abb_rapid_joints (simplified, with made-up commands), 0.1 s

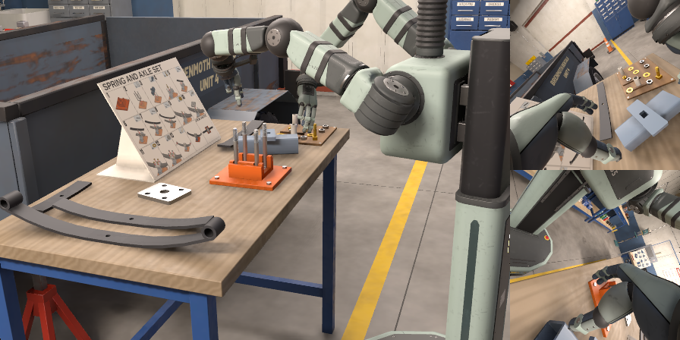R joints 136 0 -10 98 -63 -42 -96, 443 -101 896, 14 17 -98, -60 80 5, 71, tips 13 -3 104, 20 81 105, 5 81 105, -8 34 56. L joints 121 -8 -4 46 -57 -35 6, 618 -17 977, -15 -16 -98, -59 81 -4, 72, tips 13 3 104, 20 -82 106, 5 -82 105, -8 -34 56. Torso joints 634. Base. Camera -422 1408 1388, 54 -77 -34, -83 -56 -3
T_ROB_R: MoveAbsJ [135.7,-0.1,-9.9,97.9,-63.1,-41.7,-95.8], v10, fine, tool0;
T_ROB_R: g_MoveTo 71.5;
T_ROB_R: Set_thumb [12.5,-2.9,104.3];
T_ROB_R: Set_index [19.9,81.2,105.5];
T_ROB_R: Set_middle [5.2,81.2,105.5];
T_ROB_R: Set_ring [-8.1,33.7,55.5];
T_ROB_L: MoveAbsJ [120.9,-7.9,-4.3,45.9,-56.8,-34.6,6.2], v10, fine, tool0;
T_ROB_L: g_MoveTo 71.6;
T_ROB_L: Set_thumb [12.6,2.7,104.5];
T_ROB_L: Set_index [19.6,-81.7,105.6];
T_ROB_L: Set_middle [5.3,-81.5,105.1];
T_ROB_L: Set_ring [-8.4,-33.7,55.7];
Set_torso [634.4];
Set_base [0.0,0.0,0.0];

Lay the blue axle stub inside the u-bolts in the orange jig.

T_ROB_R: MoveAbsJ [135.9,-0.4,-9.8,98.1,-63.0,-41.6,-95.7], v200, fine, tool0;
T_ROB_R: g_MoveTo 71.4;
T_ROB_R: Set_thumb [12.7,-3.2,104.3];
T_ROB_R: Set_index [19.8,81.3,105.5];
T_ROB_R: Set_middle [5.1,81.3,105.4];
T_ROB_R: Set_ring [-8.0,33.7,55.6];
T_ROB_L: MoveAbsJ [121.2,-7.8,-4.5,46.4,-57.0,-34.2,6.0], v200, fine, tool0;
T_ROB_L: Set_thumb [12.8,2.7,104.4];
T_ROB_L: Set_index [19.6,-81.8,105.5];
T_ROB_L: Set_middle [5.3,-82.1,105.5];
T_ROB_L: Set_ring [-8.4,-33.7,55.8];
Set_base [7.8,-16.0,-1.1];
